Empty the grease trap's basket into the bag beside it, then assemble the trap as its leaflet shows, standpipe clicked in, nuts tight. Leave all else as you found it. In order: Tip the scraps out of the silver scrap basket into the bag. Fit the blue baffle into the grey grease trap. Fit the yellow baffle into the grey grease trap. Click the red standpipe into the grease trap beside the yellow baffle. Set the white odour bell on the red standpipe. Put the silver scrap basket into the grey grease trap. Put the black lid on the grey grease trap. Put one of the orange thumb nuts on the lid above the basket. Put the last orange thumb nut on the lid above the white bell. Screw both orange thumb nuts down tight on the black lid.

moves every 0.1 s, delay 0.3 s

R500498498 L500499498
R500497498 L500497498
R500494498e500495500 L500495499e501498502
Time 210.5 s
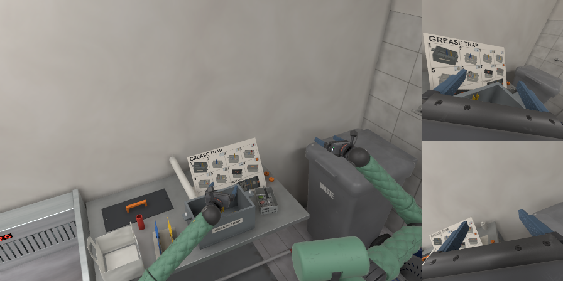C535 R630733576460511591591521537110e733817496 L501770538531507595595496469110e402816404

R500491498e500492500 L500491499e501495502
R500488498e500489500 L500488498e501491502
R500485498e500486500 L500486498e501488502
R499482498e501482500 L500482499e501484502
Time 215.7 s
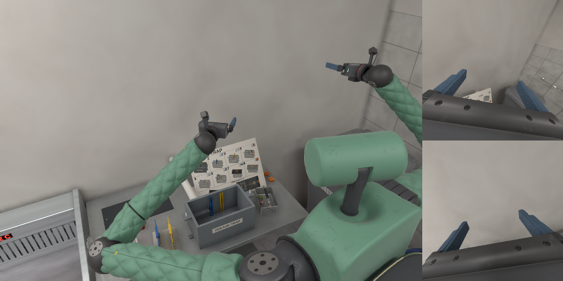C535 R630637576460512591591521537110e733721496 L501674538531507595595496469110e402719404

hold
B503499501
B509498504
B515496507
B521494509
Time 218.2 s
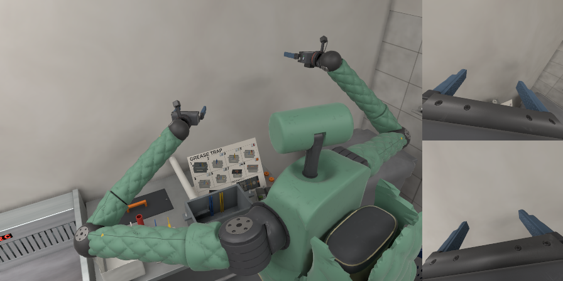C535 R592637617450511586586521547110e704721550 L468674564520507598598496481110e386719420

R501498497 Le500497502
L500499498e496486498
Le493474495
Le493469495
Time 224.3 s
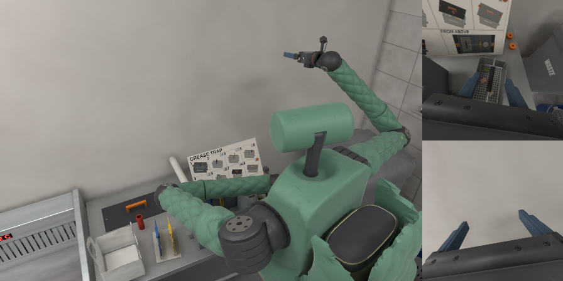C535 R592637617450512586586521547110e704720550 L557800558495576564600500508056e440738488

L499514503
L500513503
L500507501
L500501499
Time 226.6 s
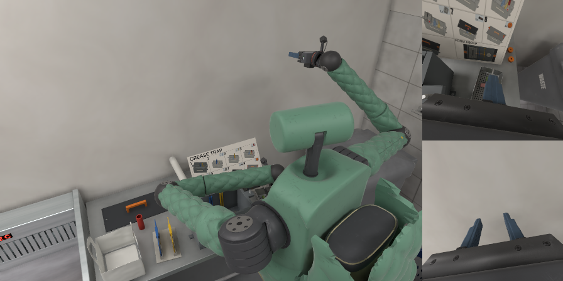C535 R592637617450512586586522547046e704720550 L555782560489575565596492526000e441737489

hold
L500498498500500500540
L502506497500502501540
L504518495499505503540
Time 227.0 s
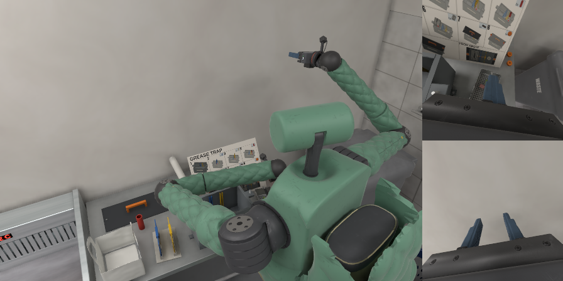C535 R592637617450512586586522547046e704720550 L555778560488575565595490529000e441735489

L506526493498507504535
L507529493498507505500
L506526493498507504500
L505520494498506503500
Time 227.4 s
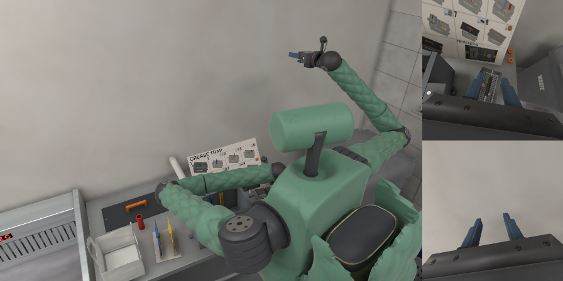C535 R592637617450512586586522547046e704720550 L556783559489576565597493525050e441736489

L502512496499503502500
L501504497
hold
hold
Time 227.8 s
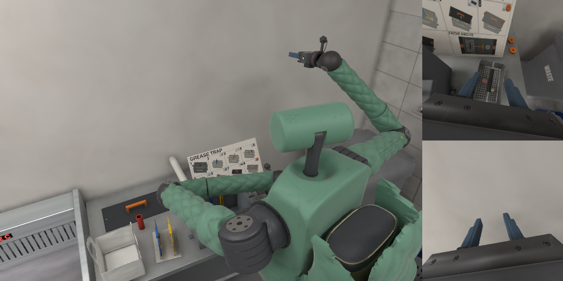C535 R592637617450512586586522547046e704720550 L558794557490577563599500516056e443738490

hold
L501509501500499500500
L501519503500498500500
L501522503
L500520503500499500500
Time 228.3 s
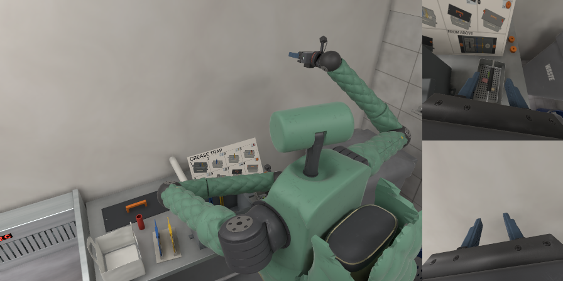C535 R592637617450512586586522547046e704720550 L558795557490577563599500516056e443738490

L500518503
L499515504
L499514503
L499512502
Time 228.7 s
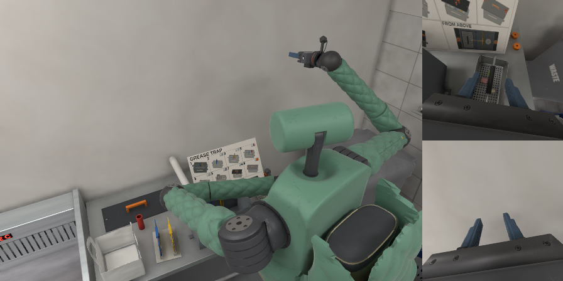C535 R592637617450512586586522547046e704720550 L559804559488577563598500518056e445743489

L500507501
hold
hold
hold
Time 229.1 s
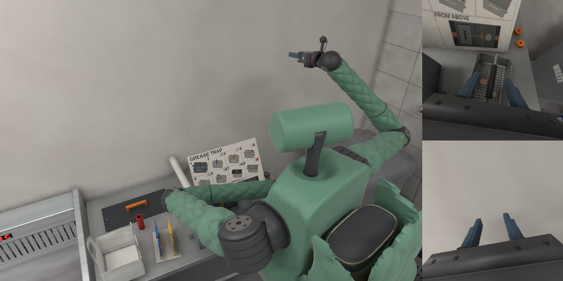C535 R592637617450512586586522547046e704720550 L558811561488577563598500518056e447746488

L499498499501500500460
L499498499500500500460
L500498498500500500460
L500498498500500500460
L500499499500500500478
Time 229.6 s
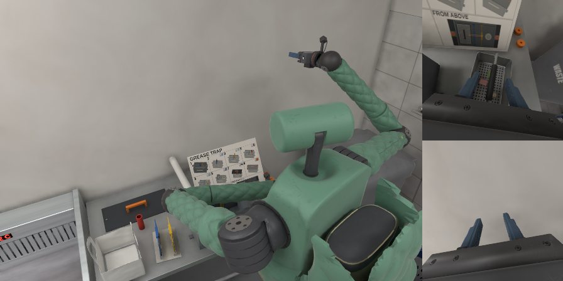C535 R592637617450512586586522547046e704720550 L558812561488576563598500518054e447746488

hold
hold
hold
hold
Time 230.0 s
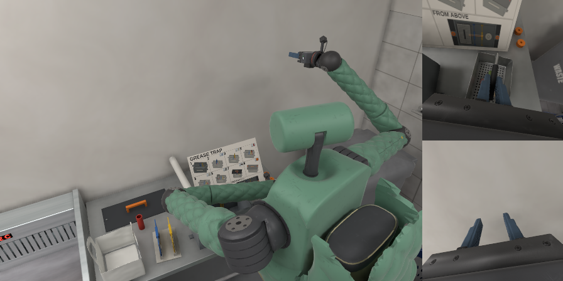C535 R592637617450512586586522547046e704720550 L558812561488577563598500518012e447746488

hold
L500482498501499500500
L499464498501498499500
L497448498501494497500
R500498497 L495439496502489495500
L495435496503487494500
R498501497 L495433496504486494500
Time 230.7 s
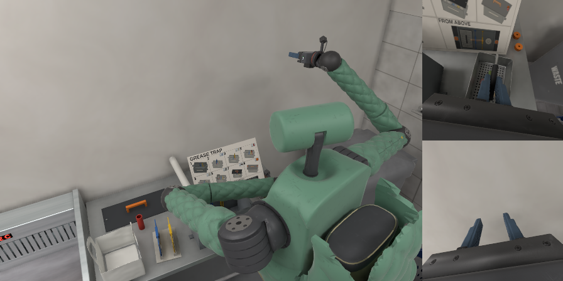C535 R592637617450512586586522547046e704720550 L558804561488576563598499519012e446743489

R490514497497500497500 L494435496504486494500e504491507
R479530497495500494500 L492434495504485494500e504491507
R470543496493499492500 L485436492504484493500
R465550495491499491500 L477439489504483493500e491477503
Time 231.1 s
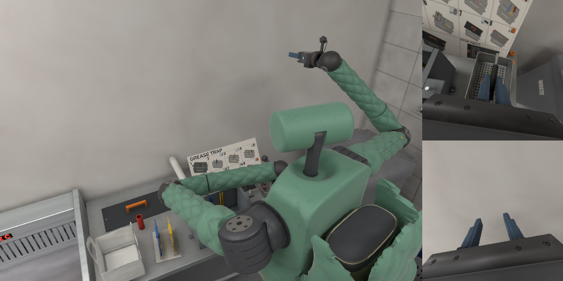C535 R592638617450512586586522547046e704720550 L556778560483576563593490537012e444737491

R464552494490499491500 L465449484504482493500e474451500
R464553494491499491500 L456457479505481492500e462429494
R467548494492499491500 L452472477504483493500e458429485
R469545495491499491500 L450482476503485494500e458431477
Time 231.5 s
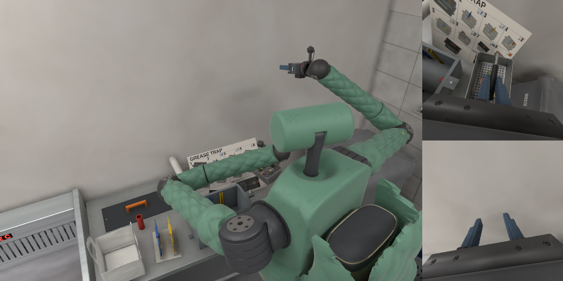C535 R580655617451526583587518545046e706713550 L549752557476575562580479556012e442731492

R472542495492499492500 L451490477503486494500e462441472
R475540495493499493500 L454495478503488495500e467469469
R475539495493499493500 L456498479502489496500e468499466
R472540495492499493500 L453499478502489495500e467508460
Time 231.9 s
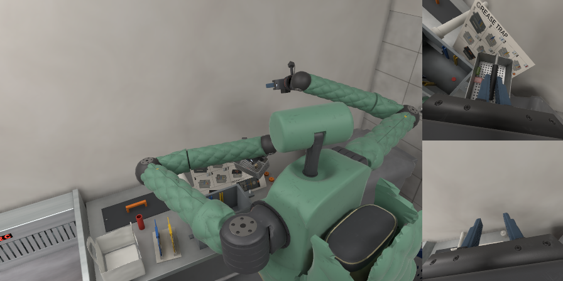C535 R565678616455543578589512544046e708691552 L529739549469575559561468573012e424701487

R470543494492499492500e453430518 L450499477502488495500
R467545490492499492500e444442522 L446499475503487495500
R463546485492498492500e436451525 L444499473503486494500
R461544479492496492500e430459526 L442497471503486494500
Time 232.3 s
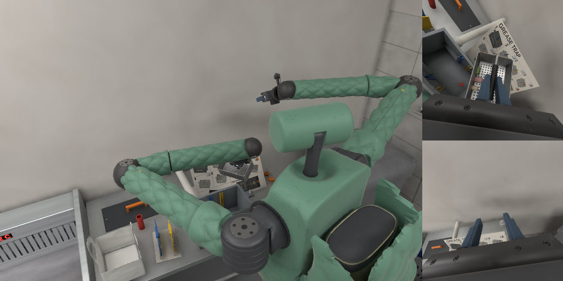C535 R553696615459556572589508544046e699656555 L509738541465575556545461581012e408694471

R461540473493496493500e430471525 L442498471503486494500
R460537466494495494500e429479525 L442498471504485494500
R461531462495494495500e432485521 L444498472504486494500
R461526457496493496500e432488518 L442498472503486494500
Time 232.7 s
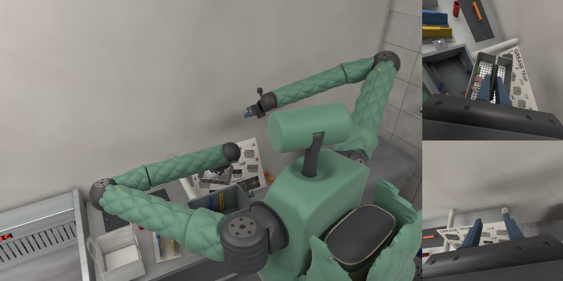C535 R537717611465569563589503546046e674634565 L484738531461577551524455586012e393698447

R461521452497492498500e434492515 L441498472503486495500
R461517449498492499500e436494512 L441498472503486495500
R463513449499492499500e438497509 L443499472504486494500
R464511447499492499500e437499507 L442499472504485494500
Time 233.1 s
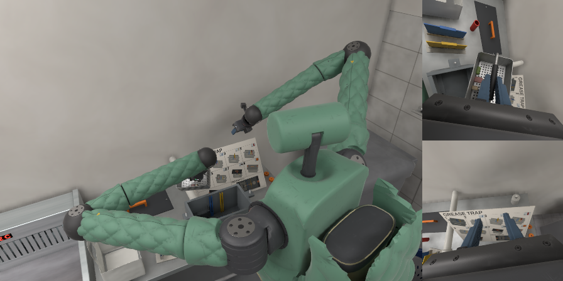C535 R519732596466576555584500554046e647626574 L457738520458579545500450587012e382700418

R464510447500492500500e436499505 L443498472503486494500
R466510450500492500500e445515510 L442497472503486494500
R470510455499493500500e455524512 L442499472503486494500
R477508465499494500500e461518507 L443498474504485495500
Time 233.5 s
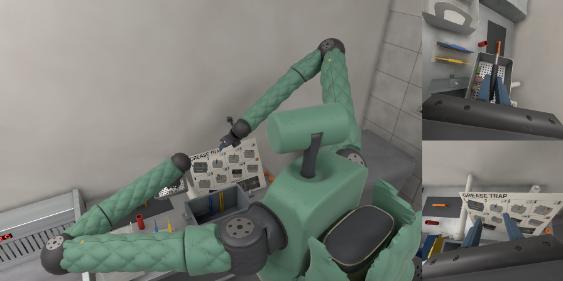C535 R501739574461578549578499563046e622623579 L431739509456581539477447582012e378700389

R483505475499495500500e469512503 L446497475504486495500
R491502484e481511503 L451502476503487495500
R498500493 L455508478503487495500e507506473
L468512484502490496500
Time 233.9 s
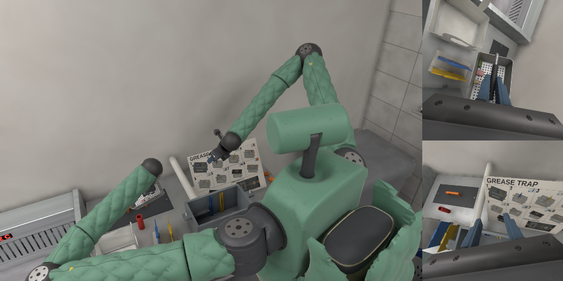C535 R487744555457579544571499571046e601629582 L404739498456583533455447572012e379698364

L479516489502493497500
L490511494501496499500
L497504498
L501499500500499500500
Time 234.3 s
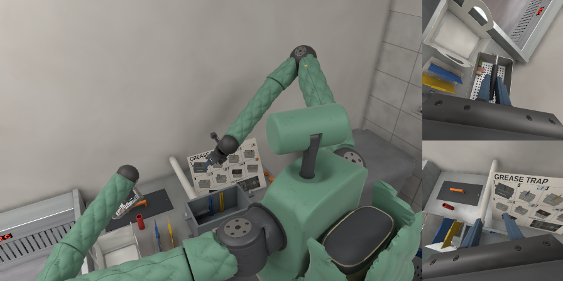C535 R484745551456579543569500572046e597631583 L384743489457586528439449561012e382699350

hold
L503497500501500500500
hold
hold
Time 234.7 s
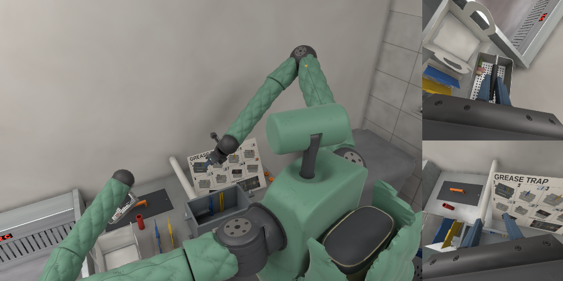C535 R484745551456579542569500572046e597631583 L381747488457586527435450558012e383700348

R503498499
hold
R503498500
hold
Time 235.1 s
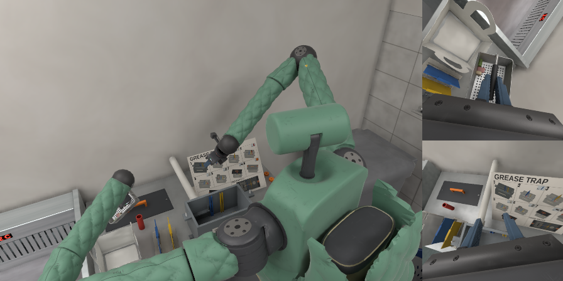C535 R484745551456579542569500572046e597631583 L381747488457586528435450557012e383700348

hold
R516498508501494503500 L501500495510500499500
R530497516502489505500 L501502490519500498500
R541495520502486507500e571512506 L502501486521500499500
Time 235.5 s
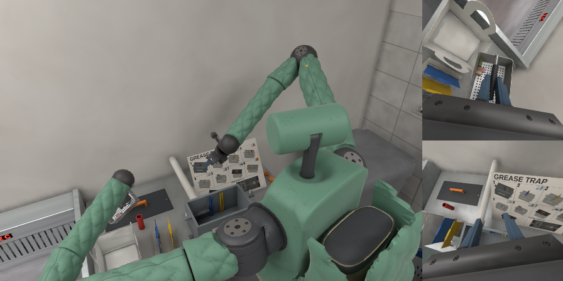C535 R484744551456579542569500572046e598631583 L381747488457586527435450558012e383700348

R544494521502484508500e579516501 L503500487520500499500
R543496523502484507500e583522497 L502502489518500499500
R541498524502485506500e582525491 L499506489518500499500
R539497523502485506500 L498507490518500499500
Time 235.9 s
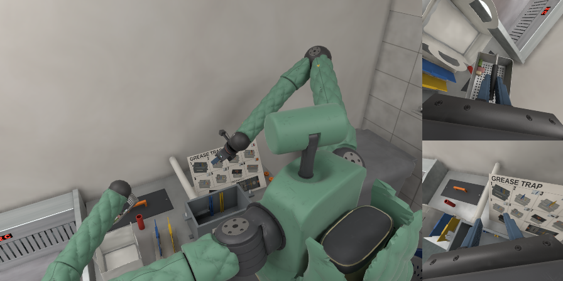C535 R494744556445575537558502581046e620634584 L380748485460580545434441546012e387699334

R536497521502486506500 L498507489517500498500
R533496517502488506500e559519480 L500505490515500498500
R533496516501488506500e555522478 L500505490514500499500
R531497515501489505500e542512479 L501504491513500500500
